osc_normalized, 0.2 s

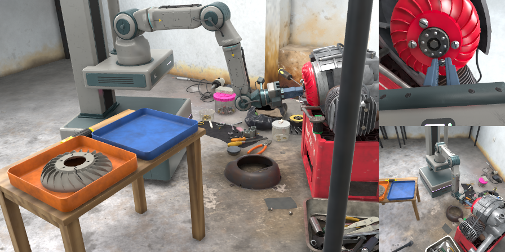R 760 -44 395, 98 13 17, -9 -48 87, 12. Base. Camera 745 -1589 952, -25 87 -42, 97 25 -6

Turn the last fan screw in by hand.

[0.002, 0.000, -0.001, 0.678, 0.091, 0.122, 0.83, 0.000, 0.000, 0.000]
